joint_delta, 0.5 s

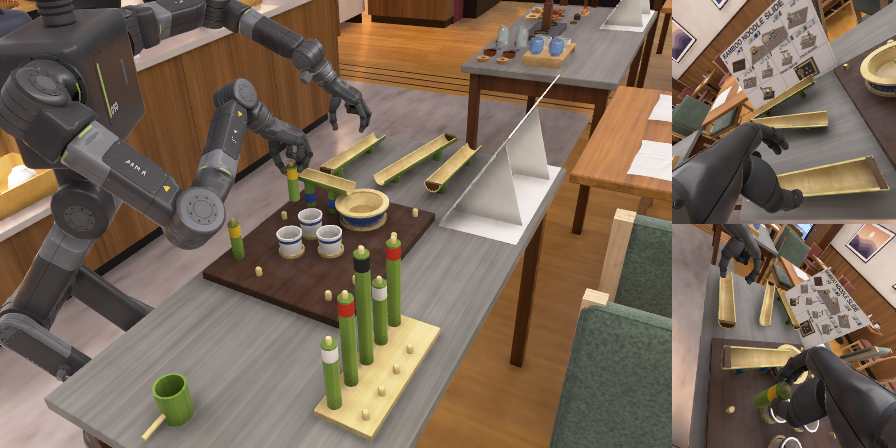R joints 46 8 -64 110 17 -96 52, 403 75 173, 0 0 -100, 94 35 0, 19, tips 16 30 124, 24 62 126, 6 64 125, -10 43 56, -22 42 51. L joints 91 63 -113 88 76 -31 22, 539 378 138, 0 0 -100, -98 21 0, 60, tips 15 -9 125, 23 -84 125, 7 -85 126, -10 -40 66, -21 -39 59. Torso joints 325. Base. Camera 566 -1156 801, -5 84 -54, 100 1 -6

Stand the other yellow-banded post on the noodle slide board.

R459484440491447521543485t501511497i499494498m500495498r500500500l501499501 L499499500499499501501501t500500500i500500500m500500500r500500500l500500500 B500500500
